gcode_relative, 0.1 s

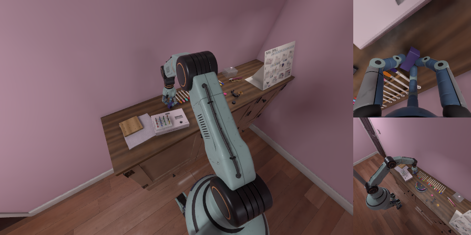R 590 -113 33, 0 -1 -100, 96 29 0, 20, tips 0 -24 146, 10 10 143, -11 10 144. Base. Head -31 52. Camera 36 171 645, 53 -32 -78, -52 -85 0

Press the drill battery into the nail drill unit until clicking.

G91 G1 X0.0 Y0.0 Z3.9 A0.0 B0.0 C0.0 S1.7
